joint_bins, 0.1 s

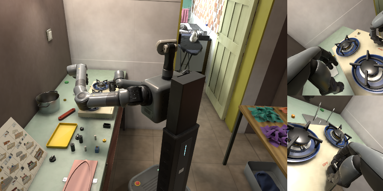R joints 51 12 -55 94 13 -98 76, 586 68 901, 2 1 -100, 99 -17 2, 25, tips 16 25 124, 25 65 125, 6 67 124, -14 43 56. L joints 52 63 -37 86 91 -62 -15, 683 262 977, 4 -11 -99, -74 66 -10, 47, tips 16 -15 123, 26 -79 125, 6 -79 124, -13 -40 66. Torso joints 603. Base. Camera -755 842 1762, 67 -55 -50, -62 -79 4

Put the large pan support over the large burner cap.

127 128 128 128 128 128 128 26 128 128 128 128 128 128 128 128 128 128 128 128 128 128 128 128 128 128 128 125 128 128 128 128 128 128 128 128 128 128 128 128 128 128 128 128
